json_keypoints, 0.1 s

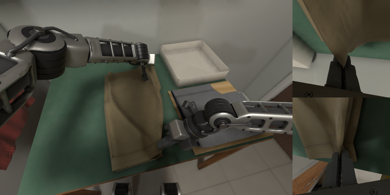R 255 -54 831, -11 60 -79, 14 -78 -61, 4. L 669 9 847, 69 -7 -72, 10 100 0, 3. Base. Head 0 53. Camera 115 0 1274, 61 0 -79, 0 -100 0
{"right": {"points": [267.8, -126.3, 925.3, 253.5, -44.5, 837.9, 256.8, -63.1, 823.2]}, "left": {"points": [586.1, 17.0, 933.5, 670.2, 20.5, 847.3, 668.0, -2.7, 847.3]}, "base": [0.0, 0.0, 0.000], "head": [0.000, 0.918]}

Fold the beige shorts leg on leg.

{"right": {"points": [264.7, -114.1, 938.1, 250.5, -35.7, 847.9, 253.6, -51.4, 835.9]}, "left": {"points": [582.2, 27.1, 952.1, 665.9, 31.3, 865.5, 664.2, 9.6, 865.6]}, "head": [0.002, 0.916]}
